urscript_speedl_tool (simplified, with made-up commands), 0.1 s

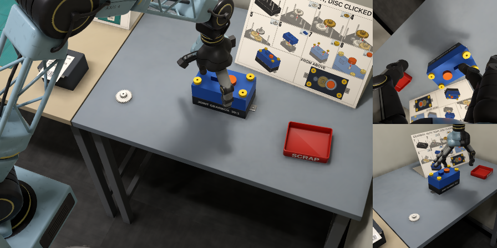R 7 1102 949, 0 100 0, -45 0 89, 115, tips 0 -73 176, 30 119 162, 0 65 178, -30 119 162. Base. Camera 1291, -5 80 59, 100 6 0

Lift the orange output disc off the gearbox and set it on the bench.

speedl(in_tool([-0.074, 0.093, -0.030, 0.00, 0.01, 1.01]), a=5)
rq_move(90)
set_thumb([0.000, 0.022, 0.001])
set_index([0.000, 0.000, 0.000])
set_middle([0.000, -0.035, 0.001])
set_ring([0.000, 0.000, 0.000])
set_base([0.000, 0.000, 0.00])
